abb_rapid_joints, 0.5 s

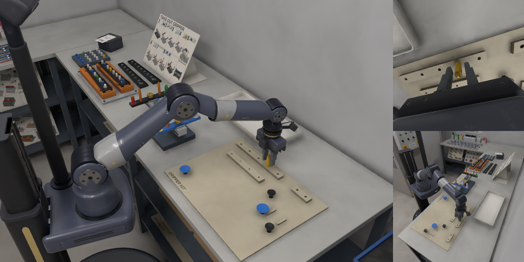R joints 2 65 37 0 78 -17, 700 -24 52, 0 1 -100, 25 -97 -1, 30. Torso joints 486. Camera 144 -961 972, 23 77 -59, 95 -30 -3
MoveAbsJ [2.3,64.8,36.9,0.4,78.4,-16.9], vmax, fine, tool0;
g_MoveTo 30.4;
Set_torso [486.0];

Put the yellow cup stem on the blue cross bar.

MoveAbsJ [2.3,64.7,36.9,0.4,78.4,-17.3], vmax, fine, tool0;
g_MoveTo 0.3;
